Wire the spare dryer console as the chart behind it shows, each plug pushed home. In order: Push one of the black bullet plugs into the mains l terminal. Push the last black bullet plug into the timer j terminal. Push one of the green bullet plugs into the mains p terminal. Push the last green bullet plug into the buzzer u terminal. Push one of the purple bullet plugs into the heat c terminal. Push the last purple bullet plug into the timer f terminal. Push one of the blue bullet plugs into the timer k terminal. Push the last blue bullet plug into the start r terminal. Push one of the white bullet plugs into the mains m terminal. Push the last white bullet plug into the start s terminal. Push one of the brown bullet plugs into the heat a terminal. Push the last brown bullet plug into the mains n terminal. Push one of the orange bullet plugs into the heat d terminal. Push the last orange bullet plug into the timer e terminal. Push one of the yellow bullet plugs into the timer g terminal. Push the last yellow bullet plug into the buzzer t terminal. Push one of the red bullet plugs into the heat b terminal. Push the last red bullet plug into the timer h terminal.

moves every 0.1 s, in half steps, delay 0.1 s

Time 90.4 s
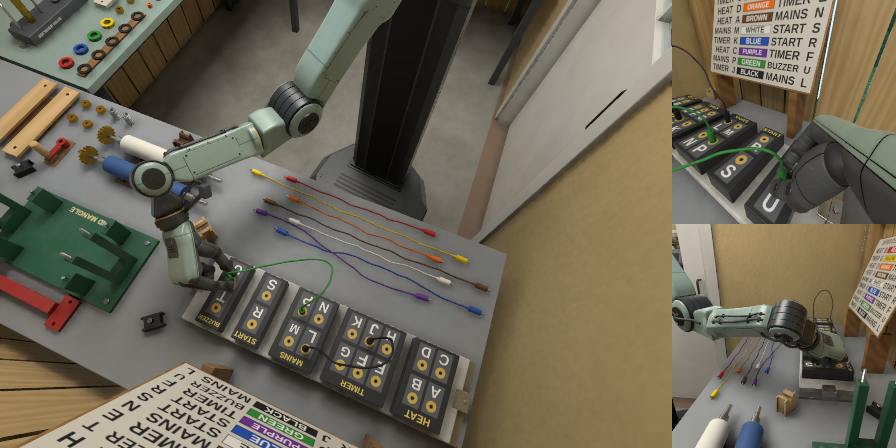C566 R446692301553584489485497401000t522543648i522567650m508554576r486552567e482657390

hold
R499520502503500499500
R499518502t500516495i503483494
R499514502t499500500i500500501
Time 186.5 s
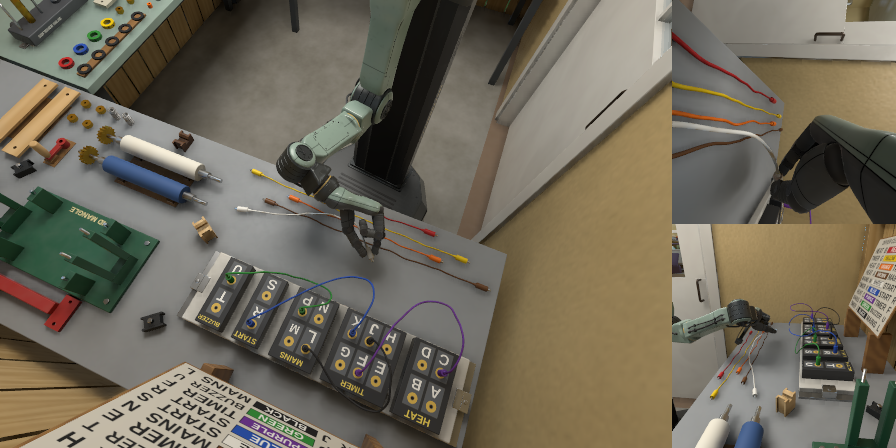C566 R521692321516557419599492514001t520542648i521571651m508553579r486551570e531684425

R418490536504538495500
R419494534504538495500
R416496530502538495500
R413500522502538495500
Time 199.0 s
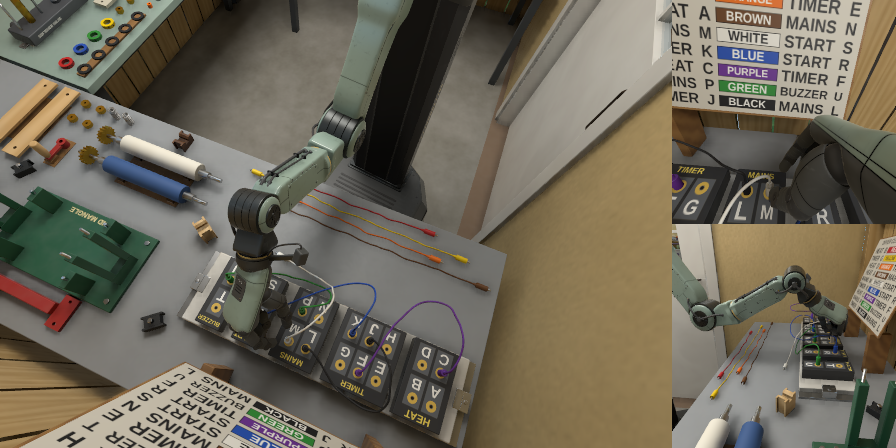C566 R476678271536589473438502422012t519534649i520578650m508552589r486548580e508665381

R500436500517494525500
R504436500519494531500
R508438506519494531500
R509444524519494531500
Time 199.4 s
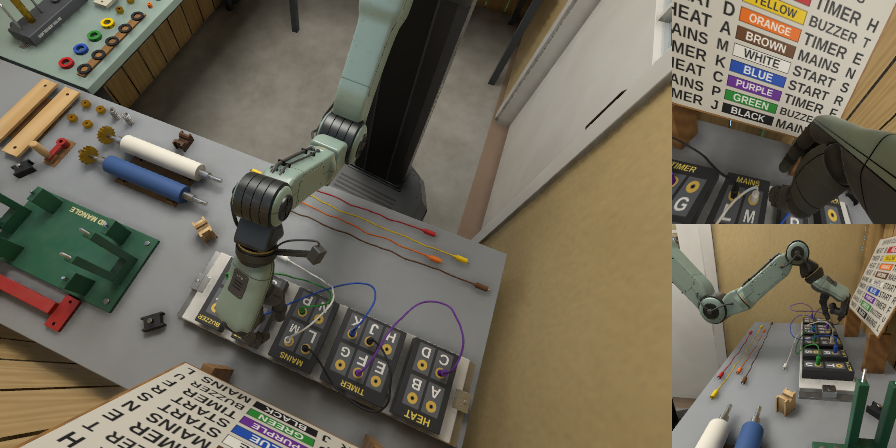C566 R476664272517598486441499419011t519535649i520578650m508552589r486548580e509659372

R512452543520492533500
R513468563520492533500
R513484578519492531500
R515496588519490531500
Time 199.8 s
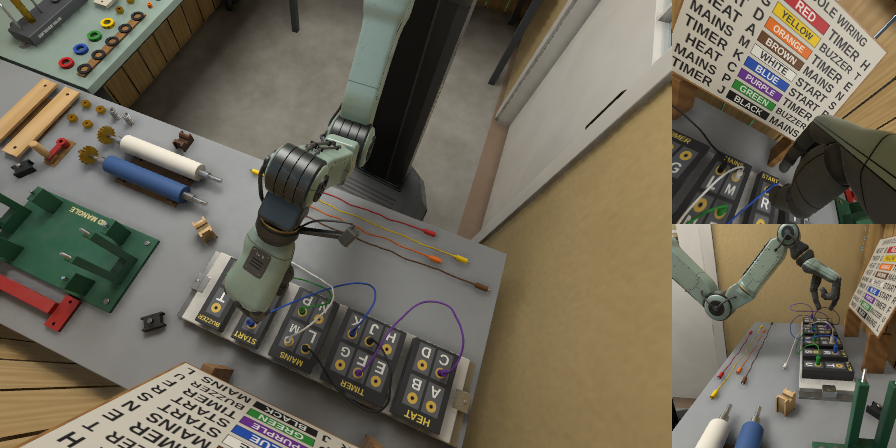C566 R477656286492600500446496416011t519535649i520578650m508552589r486548580e515660371

R514502590521490531500
R514506585521492531500
R513512578521492531500
R513528569521492531500
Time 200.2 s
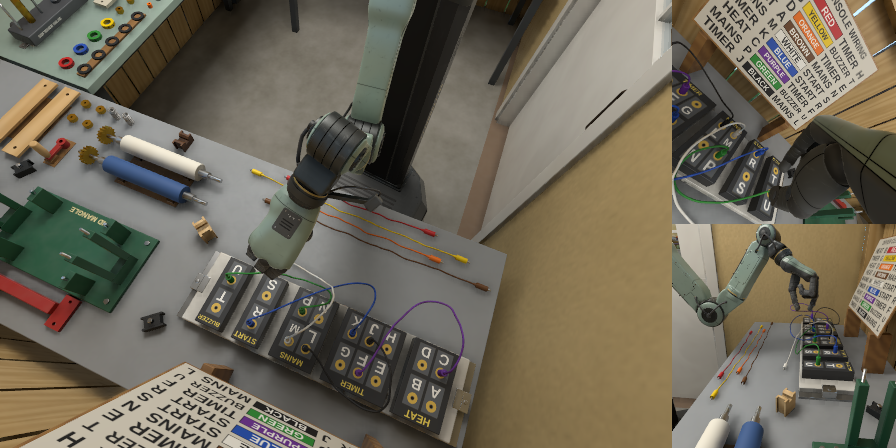C566 R479657308465593513454495411011t519535649i520578650m508552589r486548580e523668380

R511546558521494531500
R508570541518494532500
R508588526518494532500
R508598512518496532500
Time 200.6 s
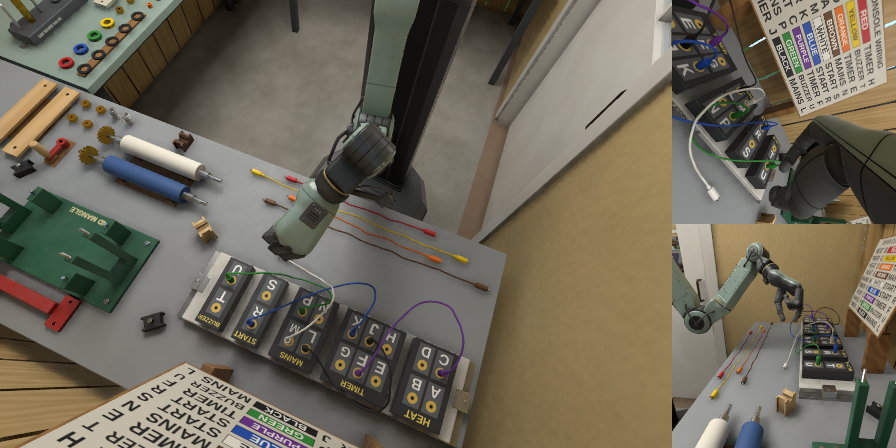C566 R480673316443579524458497409011t519535649i520578650m508552589r486548580e531677397

R505600504517496534500
R504598500516496533500
R504594500516494532500
R500584500514494526500
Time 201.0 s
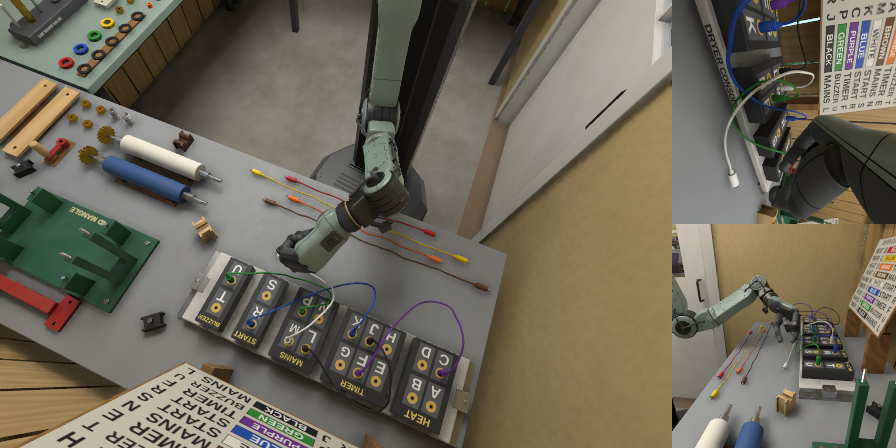C566 R480691316427561530461499408011t519535649i520578650m508552589r486548580e536682409

R495568502510496522500
R491546505507498514500
R491526505
R495510502
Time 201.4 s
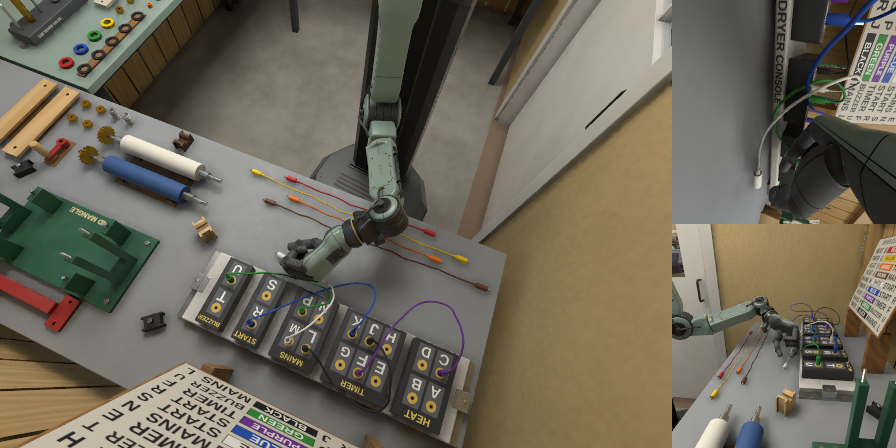C566 R478701317420550532463500407011t519535649i520578650m508552589r486548580e537682413

R497502501500500500500
hold
R500500500
R500502500
R495512502
R489522504
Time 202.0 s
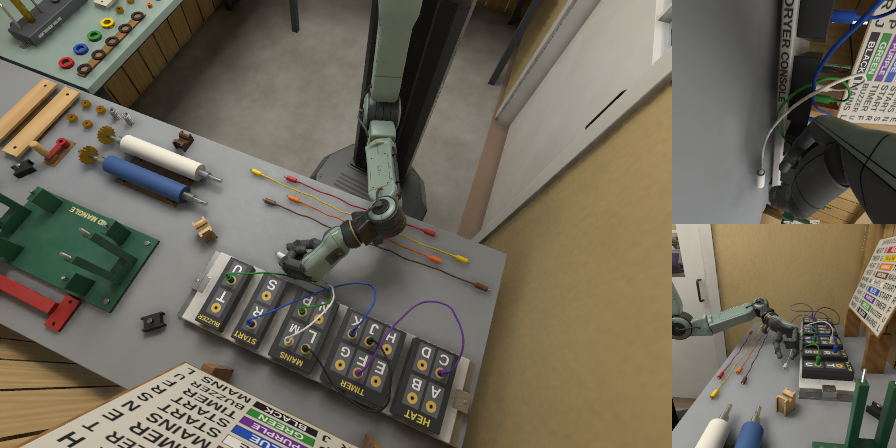C566 R478702317420550532463500407011t519535649i520578650m508552589r486548580e537682413

R487530505500498500500
R489532506
R494524504
R497512501
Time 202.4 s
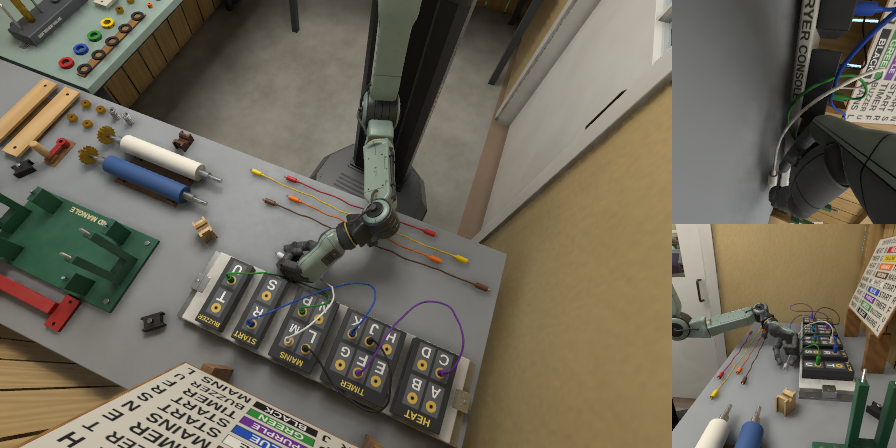C566 R475708319419550532463500407011t519535649i520578650m508552589r486548580e536683415

R500506500
hold
hold
Rt500504500i500497500
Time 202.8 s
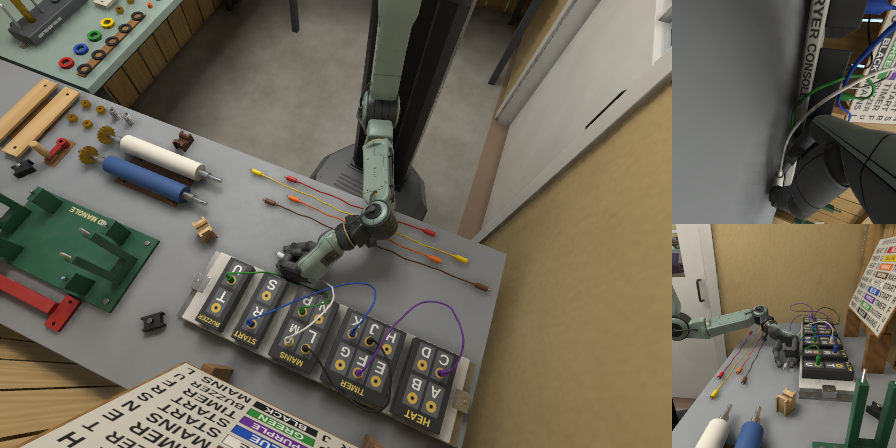C566 R475709319419550532463500407011t519535649i520578650m508552589r486548580e536683415

Rt500505500i500495500
Rt500505500
Rt500505500i501493500
Rt500505500i501493500
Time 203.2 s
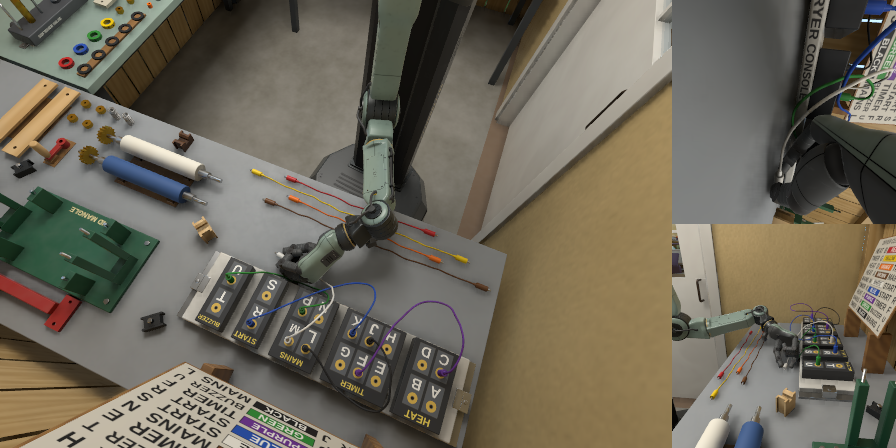C566 R475709318419550531464500407005t519540649i521576651m508552589r486548580e536683415

Rt500505500i501492500
Rt500505500i501491499
Rt500502499i501493498
Rt501507498i502488497m500500498r500500498
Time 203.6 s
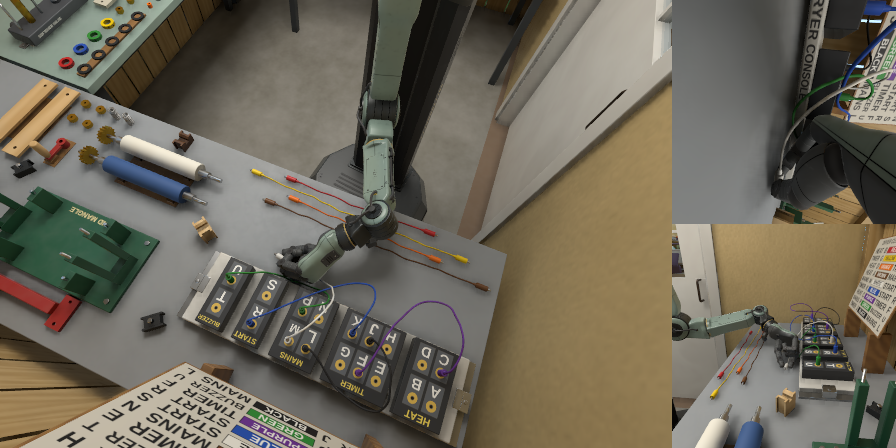C566 R475709318419550531464499407000t519543649i521572652m508552589r486548580e536683415

Rt501509497i502487496m500499496r500500496
hold
Rm500500496r500500496
Rm500500496r500500497
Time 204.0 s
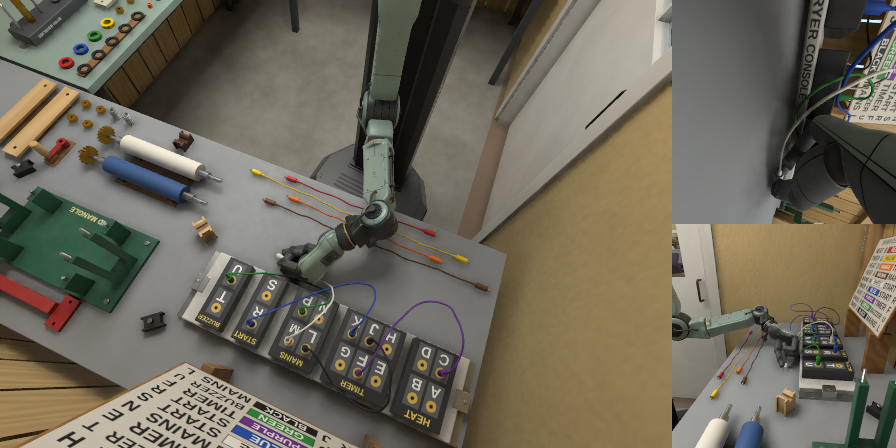C566 R475709318419550531464499407000t519543649i521571651m508552585r487548576e536683415

Rm500500496r500500497
Rm500500496r500501497
R499502502
R499498502m500501497r500501497
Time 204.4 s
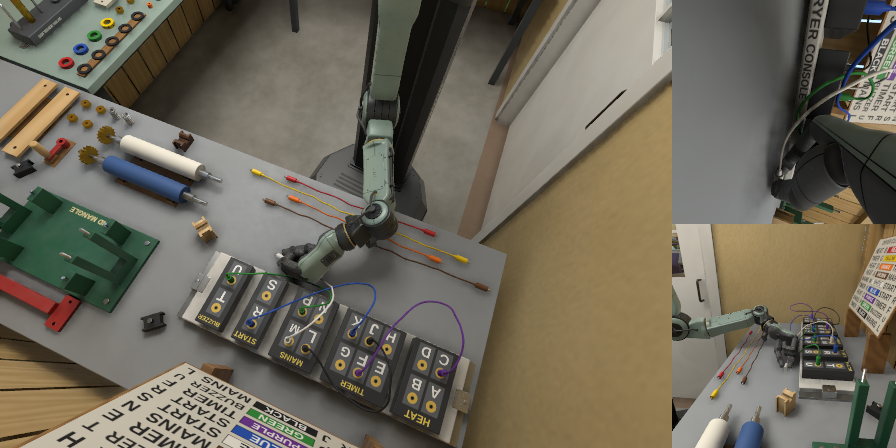C566 R475709318419550531464500407000t519543649i521570651m508552580r486549572e536683415

R499490502
R500478500t501509498i502490497m500501498r500501498
R502462501495500502500t501507498i501492498m500501500r500501500
R502444501489500504500m500500502r500500502
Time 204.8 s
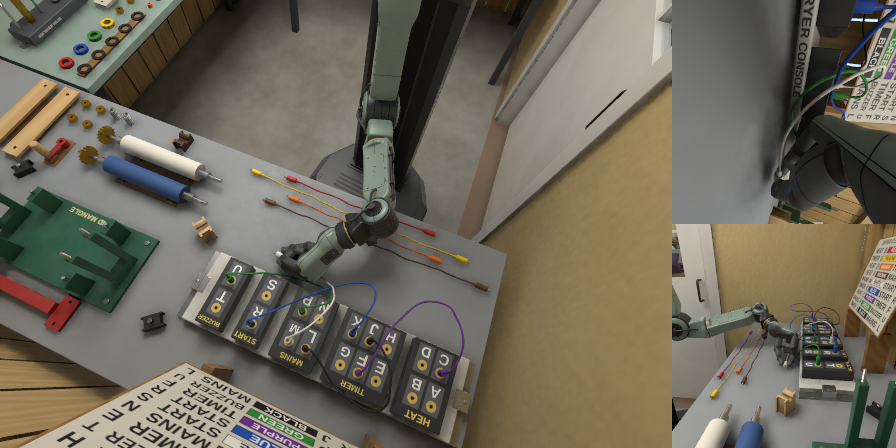C566 R475704319419550531464498407000t519542649i522570651m508553578r486550569e536683415

R497438501483502508500m500500503
R489438500475502511500r500499502
R470454498470502513500
R445476495467502514500
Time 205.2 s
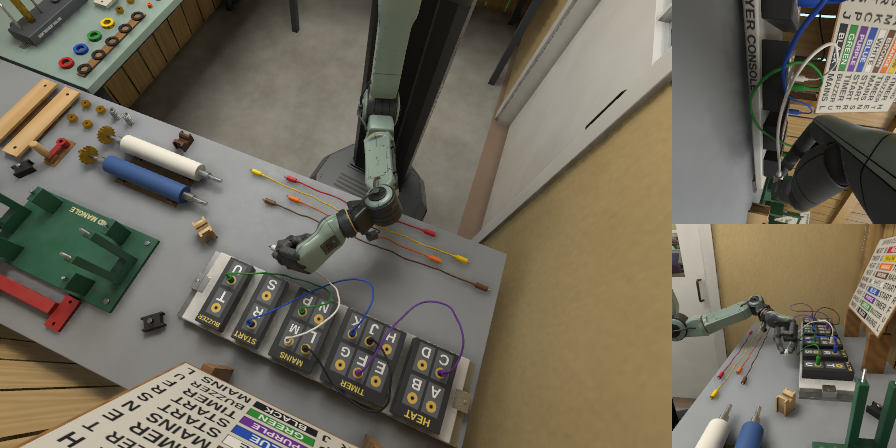C566 R472692318416549523463479409001t519542649i521570651m508553581r487549572e536683418

R426494493467502514500
R415502490470502513500t501508498i501492498
R423508490477502512500t501509498i501491498
R448514490485500509500t501510498m500500499r500501499
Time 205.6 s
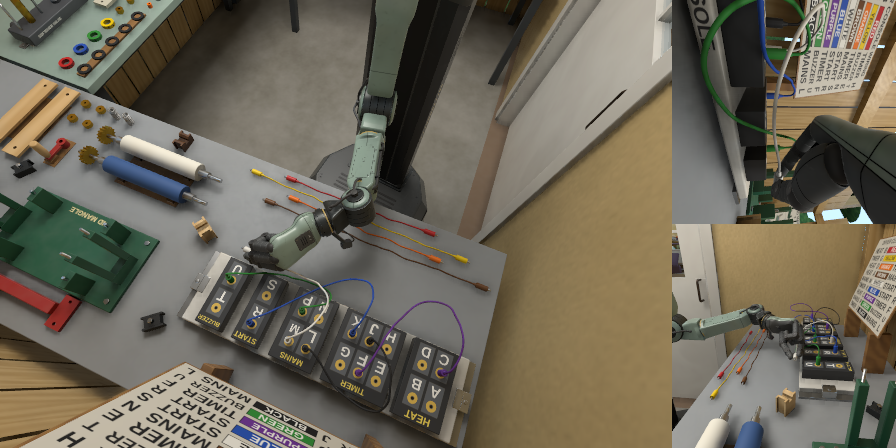C566 R455691316412546514464457417001t519542649i521570651m508553581r486549572e534683418

R471514491491500505500i502490497m500500498
R487512494r500501498
R495508496t501509497i501491497
Rt502508498i501493498m500500501r500500501
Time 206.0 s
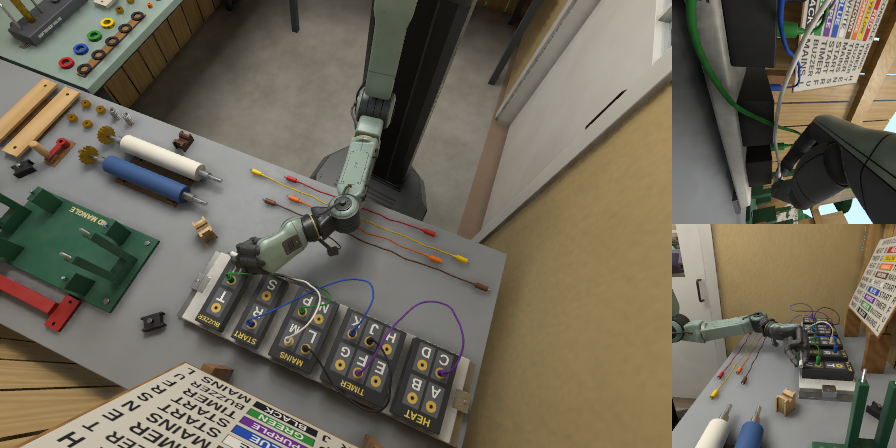C566 R451694314411544513465453419000t518542650i522569651m508553579r486550570e533683417

R500500500
Rm500500502r500499502
hold
hold
R500502500498498499500
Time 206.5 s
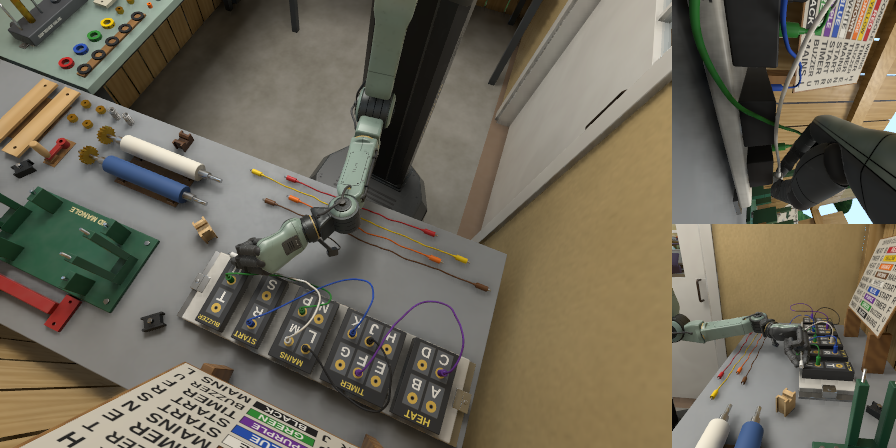C566 R451694314411544512465453419001t519542650i522569651m508553581r486549572e533683417

R500502500499498497500t502507498i501493498m500499501r500500501
R500502500499498497500i501494498m500499502
R499504497499498497500r500500502
R499506497499498497500t502506499m500500502r500500502
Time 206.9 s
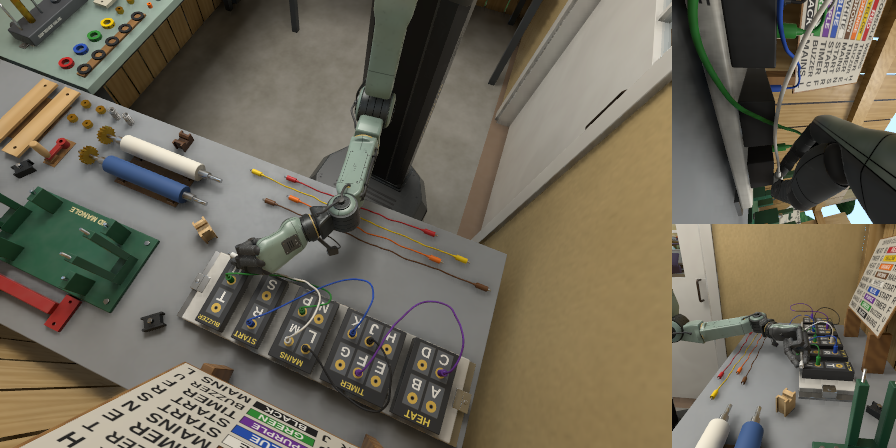C566 R451694314412546511466453419000t518542649i522570651m508552583r486549573e533683418

R498506499499498497500i500494499m500500502
R498506499499498497500r500499502
R498506499499500497500t503505499m499500502
R498506499i501494498
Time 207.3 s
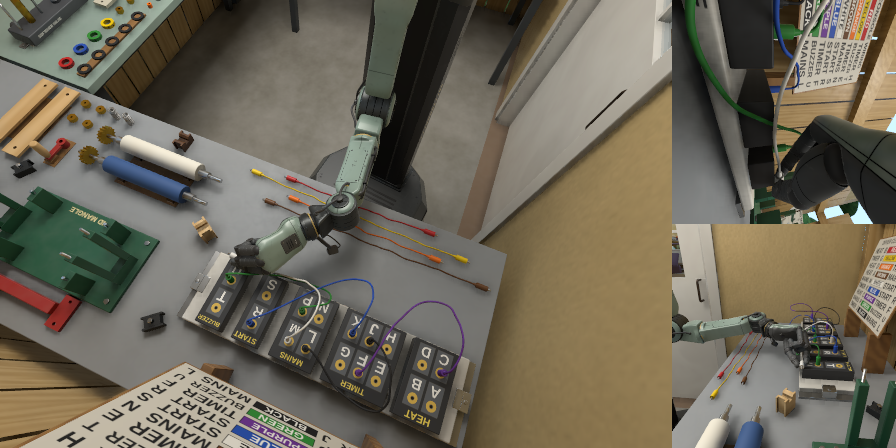C566 R451694314412547509466452419000t517542650i521570652m508552585r487549576e533683418

R498506499501500498500r500500501
Rm500500501
hold
R500504500t504509498i502490498
R500502500t504514496i502485495m500500498r500501498
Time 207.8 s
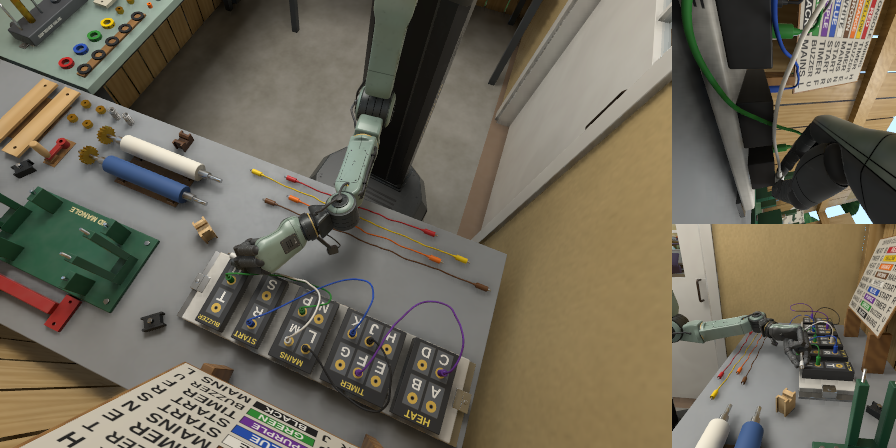C566 R451694314413548509465453419000t517542649i521570652m508552587r486549577e533683418

R501494503t505519494i504480493m500500496r500500497
R503482508500498496500i503480493r500500497
R506466507498498490500t504515495i502486495m500500496r500500497
R508454501498496484500t503510497i501490497m500500496r500501497
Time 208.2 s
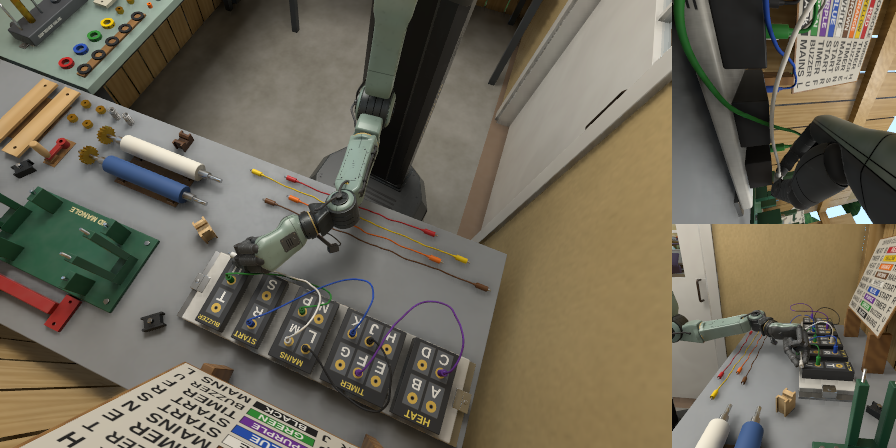C566 R451692315414550509465454419000t518543649i522569651m508552583r486549574e533683419

R510448493498494475500t503512496i502488496r500501497
R508448488497492468500t503512497i502489497m500500496r500501497
R507448484496490465500t503514496i502488496r500501497
R508448482494490464500t503515496i502486496m500501497
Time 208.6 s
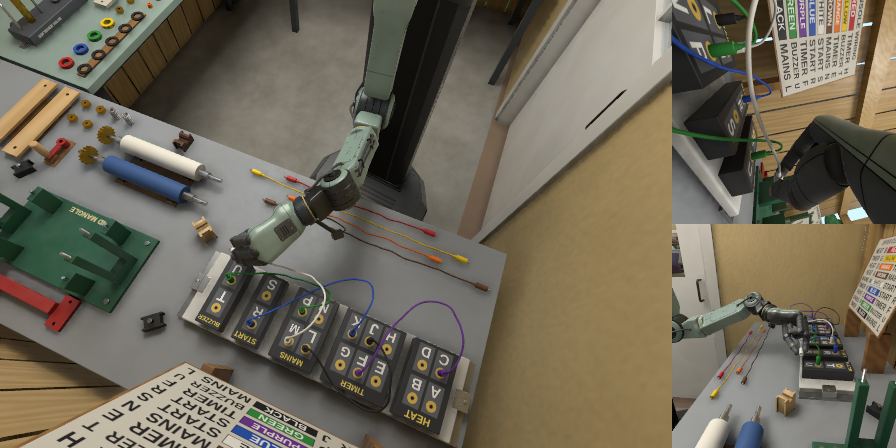C566 R454681313425567503460460418000t519542649i522569651m508553578r486550570e531682414

R507454484494490464500t503516495i502484494r500501498
R506462483497488463500t503518494i502483494m500501499
R506472483497488463500t504519494i503481493r500501499
R506484483495490463500
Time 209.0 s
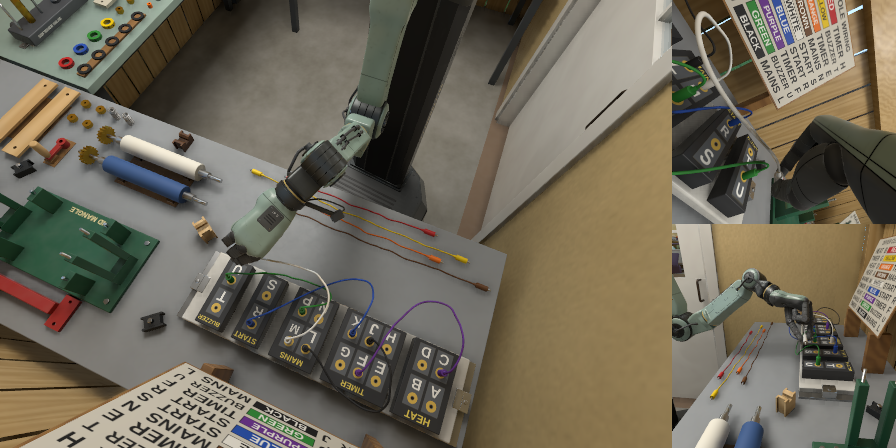C566 R456672309446584495458468415000t518542649i521569651m508554576r486551568e524679404

R506494483495490463500
R506496483496490465500
R506498483496490465500
R506498483495490463500
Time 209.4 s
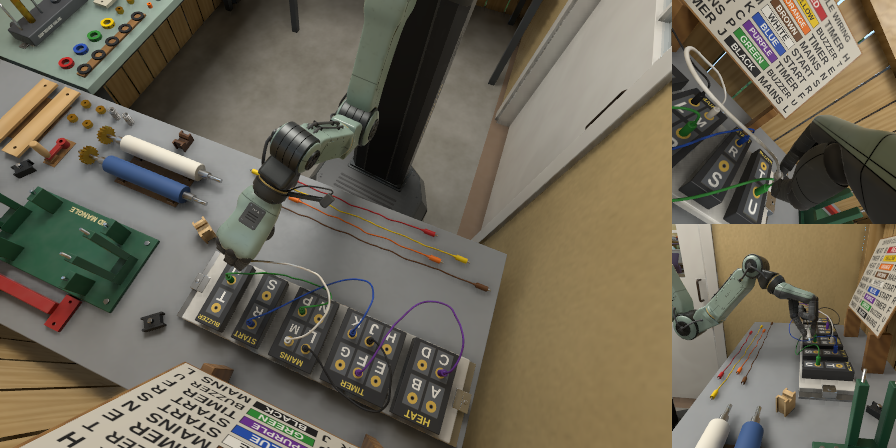C566 R459671304472595489457477413000t519542649i521569651m508554576r486552567e516676397

R504500482495490463500
R504502482497490463500
R504508482496490465500
R504516482494490464500
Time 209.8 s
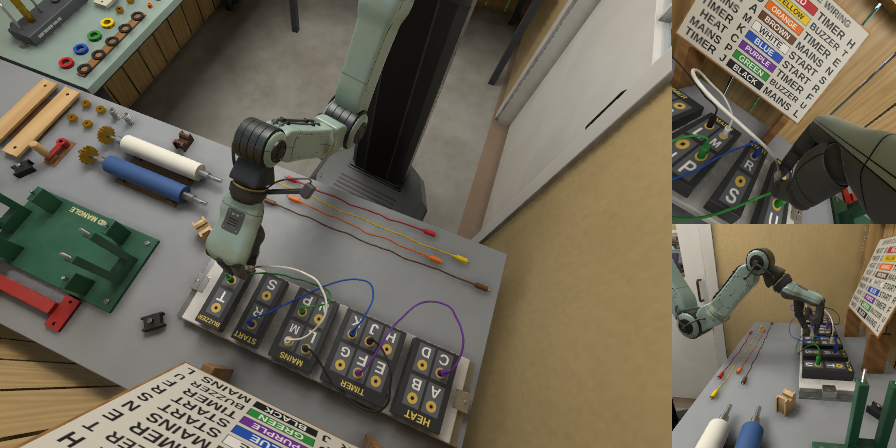C566 R461672300500599485459487410000t519542649i521569651m508554576r486552567e508671393

R506524483495490463500
R504528482495490463500t504518494i503483494
R504532482496490465500t504519494i503482494
R505532480495490467500
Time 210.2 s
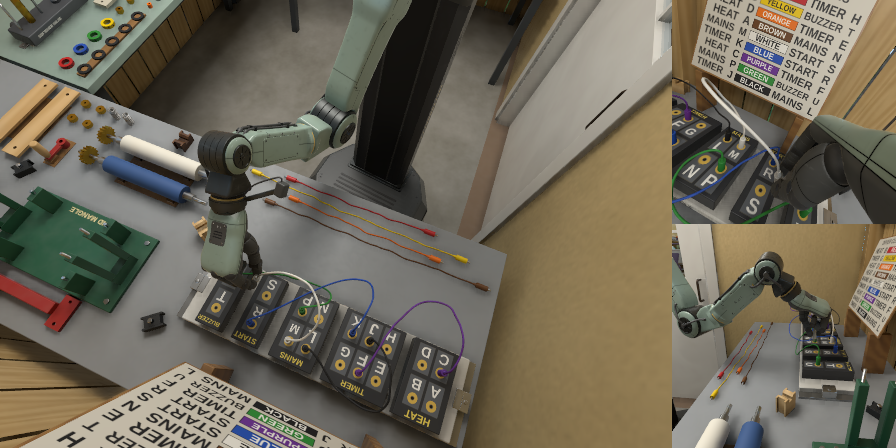C566 R464677296529594483464494407000t519542649i522569651m508554576r486552567e501668392

R505532485496492470500
R503534488497496477500
R501532494498498486500
R501524498
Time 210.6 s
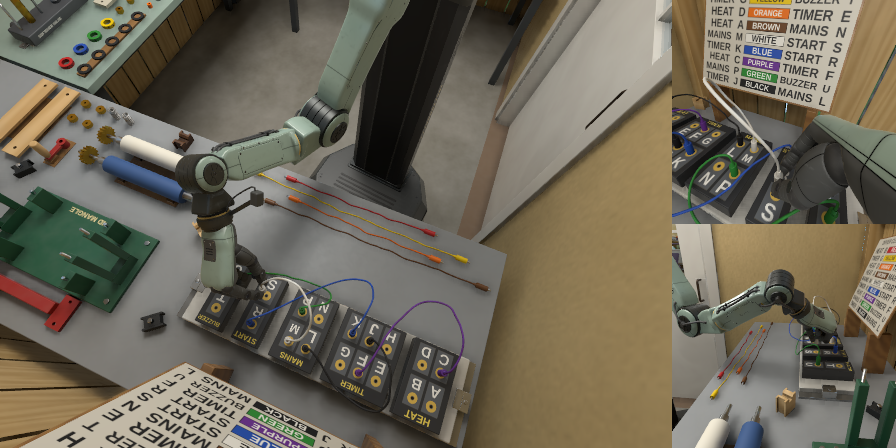C566 R465684293549586483468500405000t519543649i521569651m508554576r486552567e498667391

R502514501t504517495i502484494
Rt504515495i502485495
Rt504510497i502490497m500500499
hold
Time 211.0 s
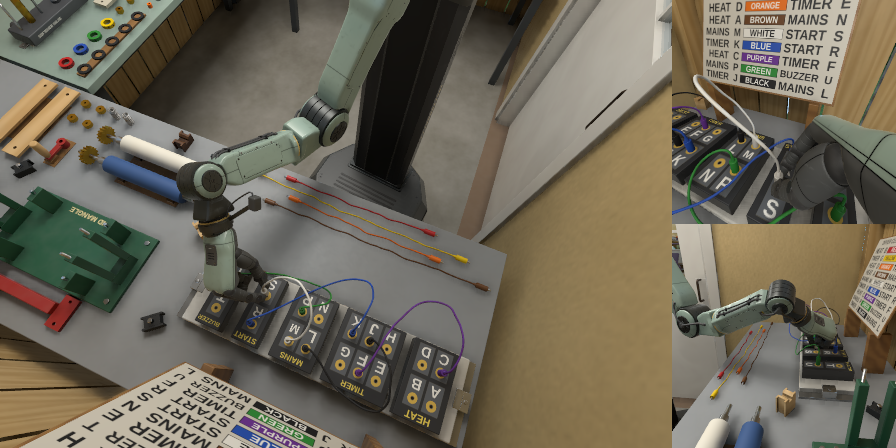C566 R466687293550585483469499405000t519542649i521569651m508554576r486552567e499667392

Rt503511497m501500500
Ri501490497m500500501r500500501
hold
R499504497
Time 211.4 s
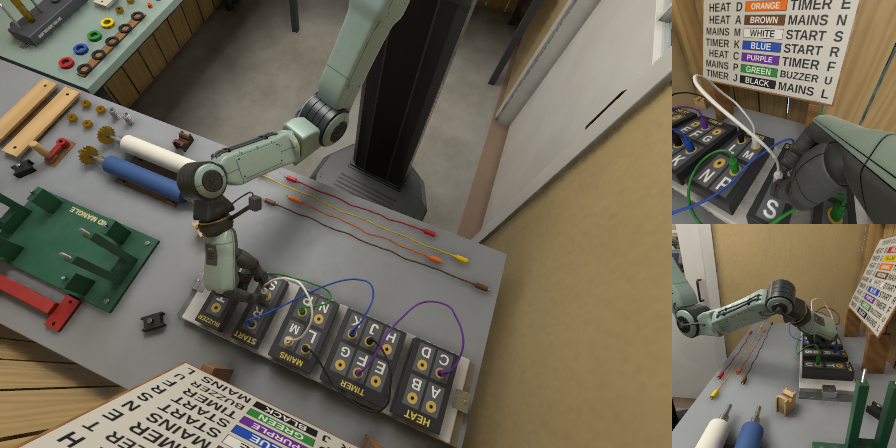C566 R466687293549585483468499405001t520542649i522569651m508554576r486552568e499667392

R497510497497500501500
R496512498
R500514500497498501500t501511497i502489497
R500512500
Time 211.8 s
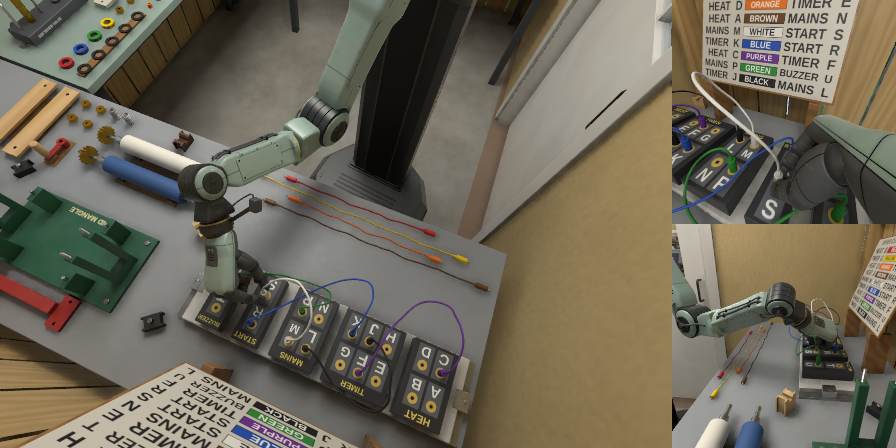C566 R465689292549585482469498405001t520542649i521569651m508554576r486552568e499668393

R500512500500500500500
R500510500t501512497i502488496
Rt501514496i502486495
R500508500t501515496i502485495r500500499
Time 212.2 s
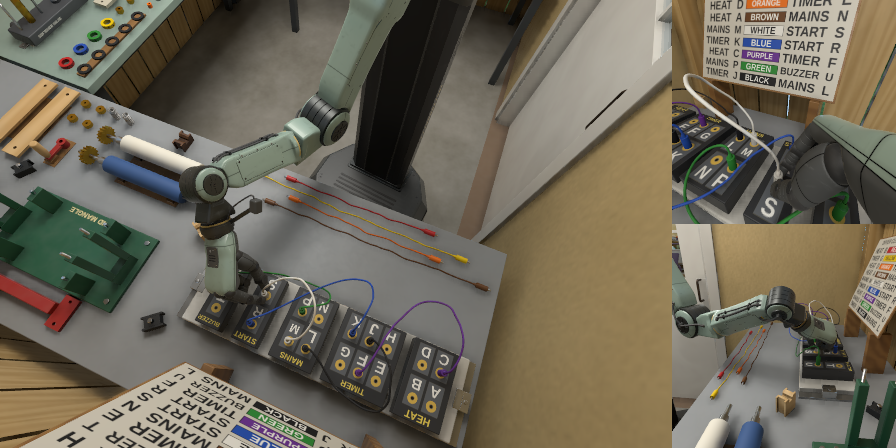C566 R465690292549585481469497405000t520542649i522569651m508554576r486552568e499668393

Rt501517495i502484494m500500499
Rt502519494i503482494
Ri503481493
Rt502519494
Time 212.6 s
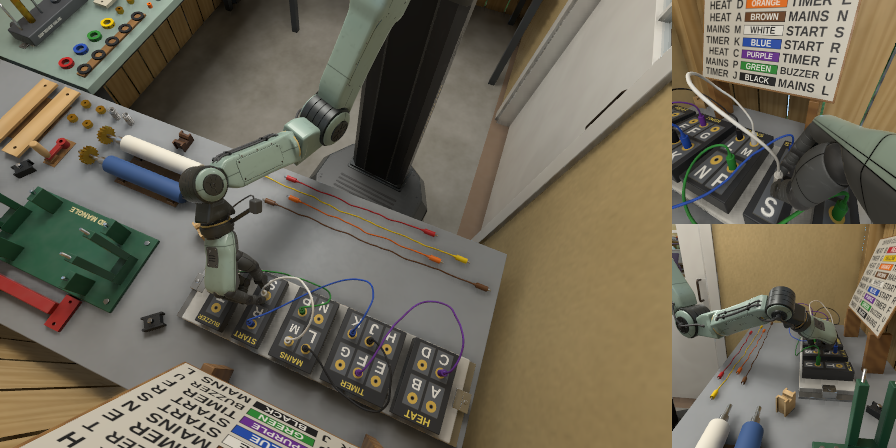C566 R465690292549585481469497405000t520542649i522569651m508554576r486552567e499668393

hold
Rt503528490i505474489m500500501r500500501
R502508501t504535485i507466484
R502510501t504536484i507466483
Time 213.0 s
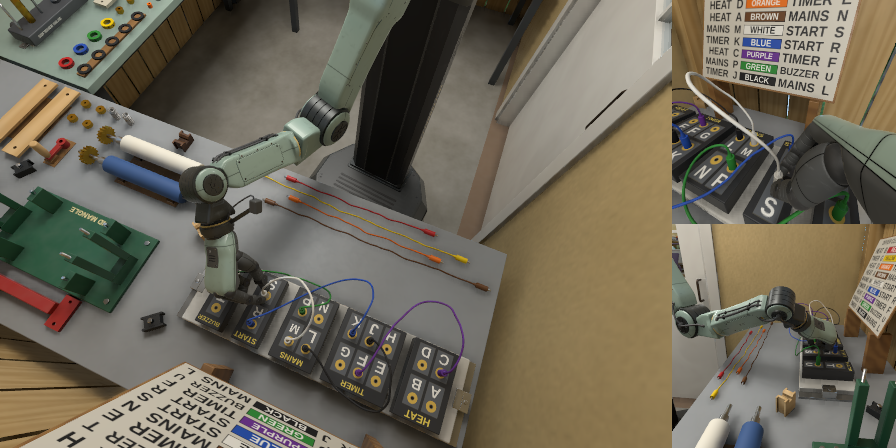C566 R465690292549585481469497405000t520542649i521568651m508554576r486552568e499668393

R502514501
R502518501t504535485m500500499r500500499
R502522501
R502526501
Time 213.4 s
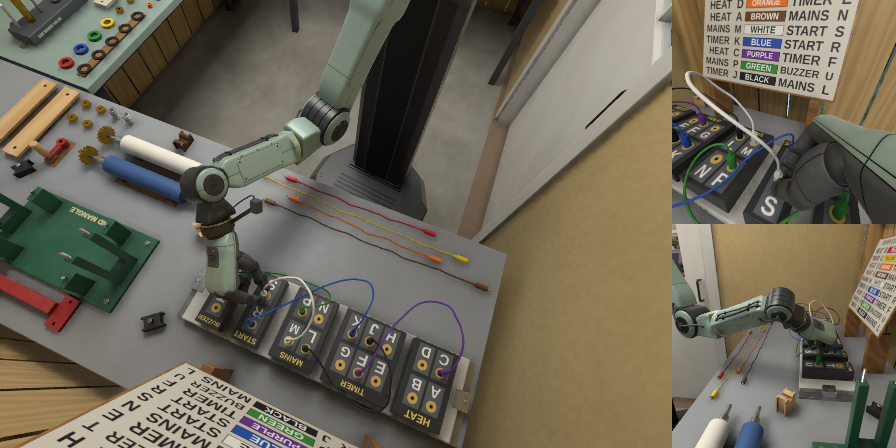C566 R465691292549585481469497405000t519543649i522568651m508554576r486552568e499668393

R502524501
hold
R502522501
hold
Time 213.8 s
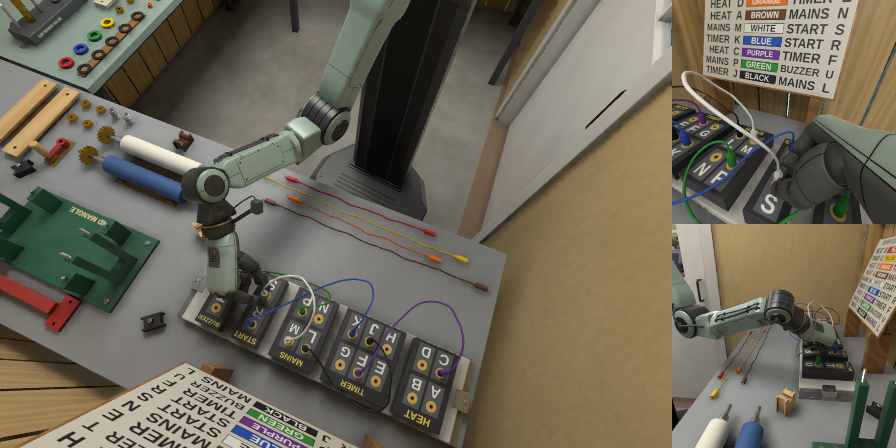C566 R465692292549585481469496405000t520543649i522568651m508554576r486552567e499668393

hold
R502518501t503532487i506469486m500500501r500499501
R502514501t502516493i503485493m500500502r500498505
R500508500500500500500t500498498i500503498m500499507r500500508
R498502499t500492499i499509499m500499512r500498510
R495490502t500491500i498510500m500499510r500498508
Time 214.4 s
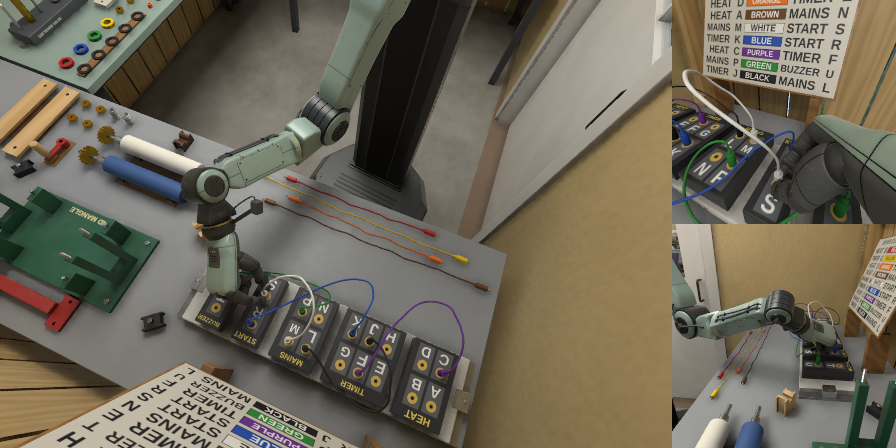C566 R465692292549585481469496405003t520540648i522571649m508553583r486551575e499668394

R489476504t499492501i498509501r500498505
R481458507498498499500t500497501i499503501m500500503
R476444509497496501500
R478436510494492504500t500502500i500499500
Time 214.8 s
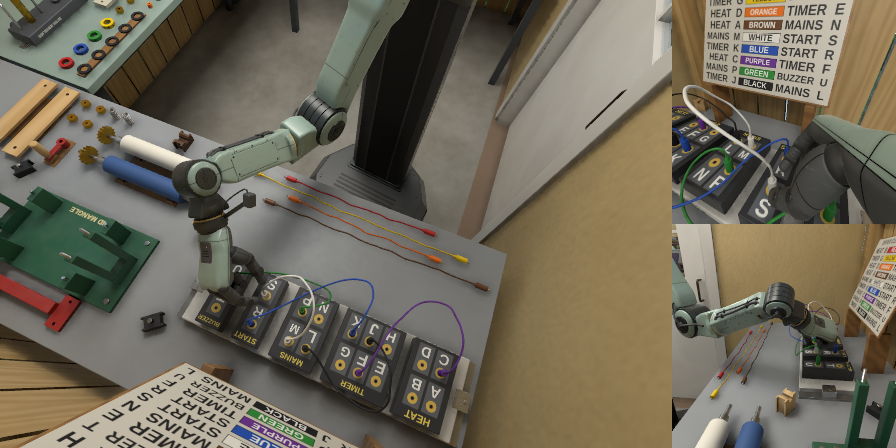C566 R461683294549585480471495405014t519533649i520579651m508552589r486548580e496666392

R483436508489488506500
R491442505482482510500
R498450504478476510500
R500452500475474511500
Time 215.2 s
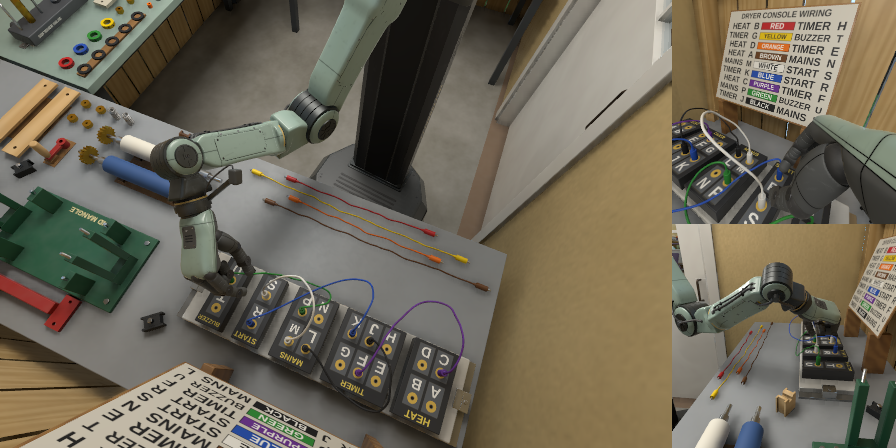C566 R459670295546585476484481403012t519535649i520578650m508552590r486549580e491663391

R500454500475474511500
R504454502477474512500
R507452503477474512500
R520454505477474512500
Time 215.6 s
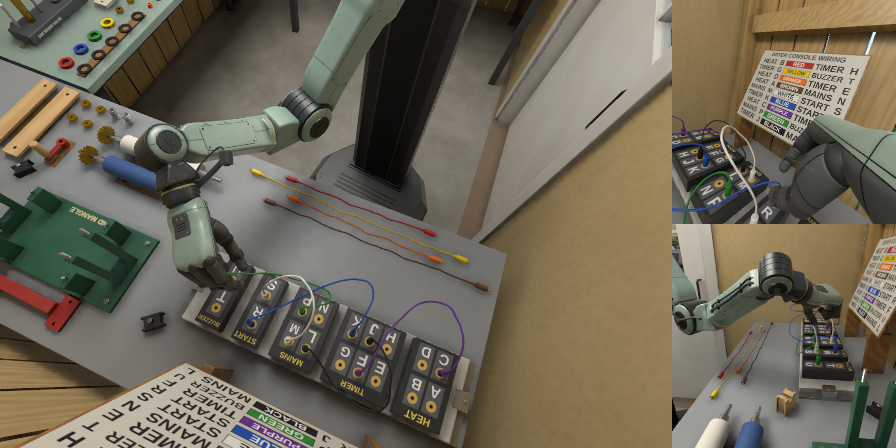C566 R460659295543585469506463407012t519535649i520578650m508552590r486549580e487660390

R533458504475474511500
R555462505475474511500
R572470506478476510500
R589480507478474510500
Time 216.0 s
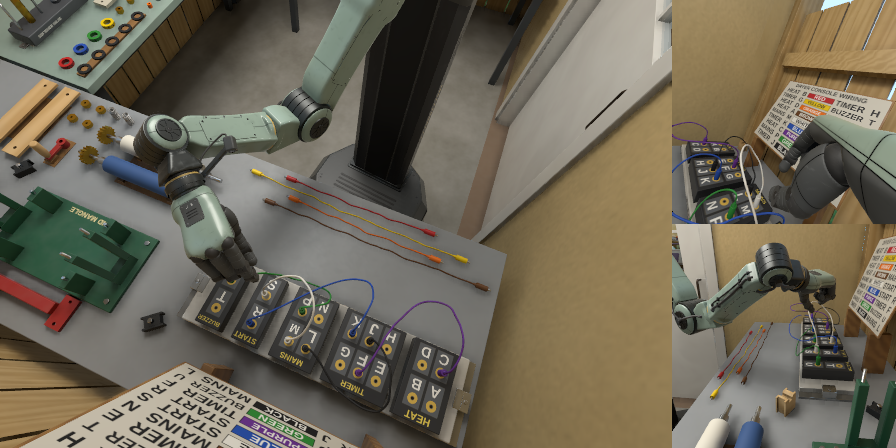C566 R471651296542582462527449419012t519535649i520578650m508552590r486549580e490662390

R597488509478474510500
R601494508475474511500
R603498509475474511500
R603502509478474510500
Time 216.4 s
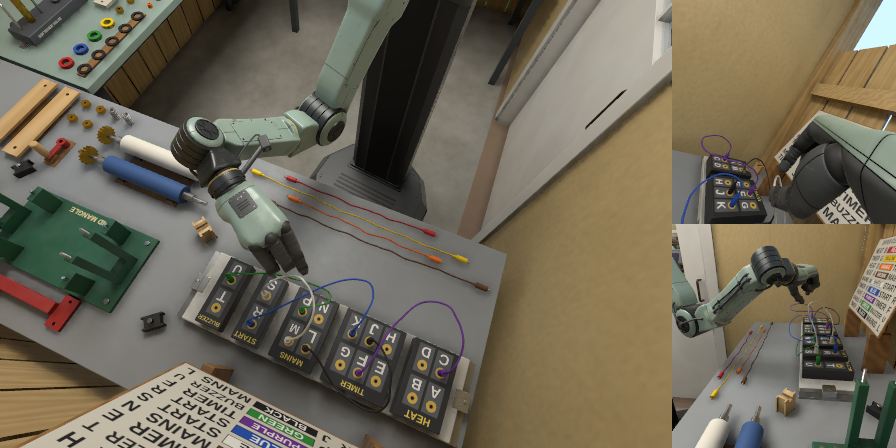C566 R496649298543578455550438439012t519535649i520578650m508552590r486549580e500668393

R603502509478472510500
R601502508475472511500
R602502507475474511500
R604502507478474510500
